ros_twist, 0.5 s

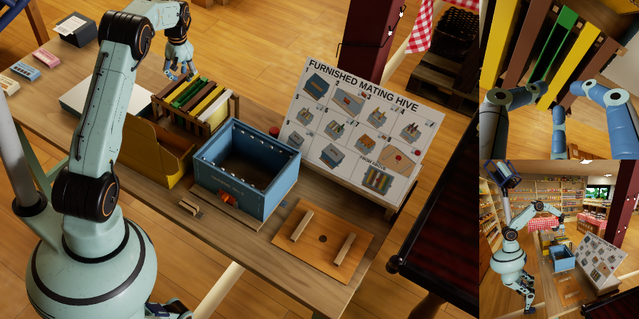R 548 265 182, 3 2 -100, -7 100 2, 33, tips 0 -25 147, 21 12 146, -22 12 147. Base. Camera -295 -681 1284, 48 40 -78, 64 -77 0

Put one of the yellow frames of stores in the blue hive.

twist: {linear: {x: -0.003, y: 0.004, z: -0.041}, angular: {x: -0.05, y: 0.06, z: 0.11}}
gripper: {position: 0.033}
thumb: {thumb_x: 0.000, thumb_y: 0.000, thumb_z: 0.000}
index: {index_x: 0.000, index_y: 0.000, index_z: 0.000}
middle: {middle_x: 0.000, middle_y: 0.000, middle_z: 0.000}
cmd_vel: {linear: {x: 0.000, y: 0.000}, angular: {z: 0.000}}
